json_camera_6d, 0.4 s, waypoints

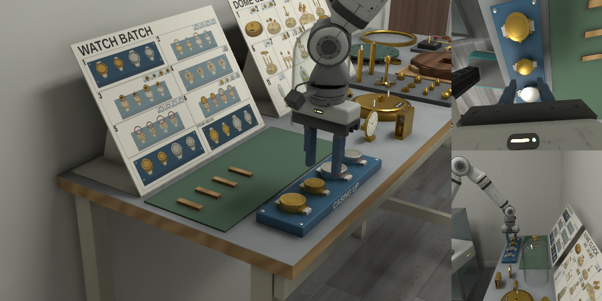R 176 23 1155, 2 91 41, -76 -26 60, 44. Camera 565, -1 -91 -41
{"arm": {"position": [0.176, 0.023, 1.155], "rotation": [-0.649, 0.323, -0.689, -0.761, -0.257, 0.596], "gripper": 0.044}}

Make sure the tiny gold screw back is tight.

{"arm": {"position": [0.160, 0.038, 1.136], "rotation": [-0.422, 0.381, -0.823, -0.906, -0.161, 0.391], "gripper": 0.044}}
